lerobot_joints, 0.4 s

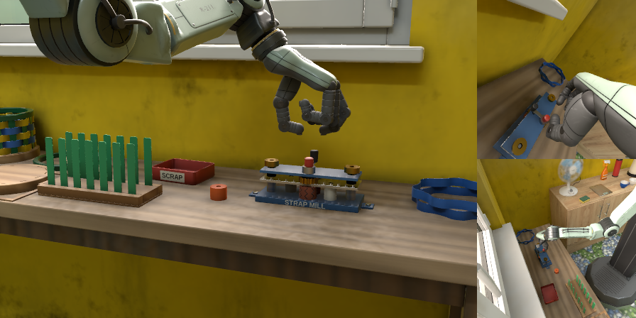R joints 27 27 75 -36 -88 66, 581 -386 126, 0 -2 -100, -12 -99 2, 13, tips 22 34 129, 23 79 130, 8 52 90, -13 48 80. Torso joints 698. Camera -351 -340 304, 97 9 -23, 9 -100 0
{"j1.pos": 27.3, "j2.pos": 27.0, "j3.pos": 75.4, "j4.pos": -35.5, "j5.pos": -87.6, "j6.pos": 66.4, "grip.pos": 11, "thumb_x.pos": 22.3, "thumb_y.pos": 33.6, "thumb_z.pos": 128.6, "index_x.pos": 23.3, "index_y.pos": 79.1, "index_z.pos": 130.3, "middle_x.pos": 8.3, "middle_y.pos": 52.5, "middle_z.pos": 89.5, "ring_x.pos": -13.3, "ring_y.pos": 48.0, "ring_z.pos": 79.5, "t1.pos": 697.6}

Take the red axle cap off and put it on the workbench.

{"j1.pos": 27.4, "j2.pos": 26.6, "j3.pos": 74.0, "j4.pos": -35.1, "j5.pos": -86.0, "j6.pos": 67.5, "grip.pos": 12, "thumb_x.pos": 22.2, "thumb_y.pos": 33.6, "thumb_z.pos": 128.5, "index_x.pos": 23.2, "index_y.pos": 79.3, "index_z.pos": 130.4, "middle_x.pos": 7.6, "middle_y.pos": 52.7, "middle_z.pos": 89.1, "ring_x.pos": -13.3, "ring_y.pos": 47.9, "ring_z.pos": 79.5, "t1.pos": 697.6}
